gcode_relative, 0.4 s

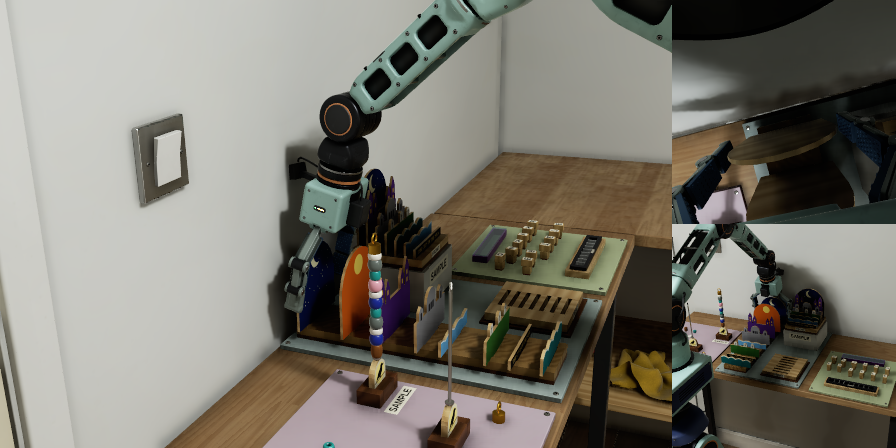R 699 0 60, 23 1 -97, 6 -100 0, 138. Camera 89 1000 561, 47 -82 -32, -87 -49 -3

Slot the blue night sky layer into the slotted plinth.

G91 G1 X0.6 Y0.1 Z-4.3
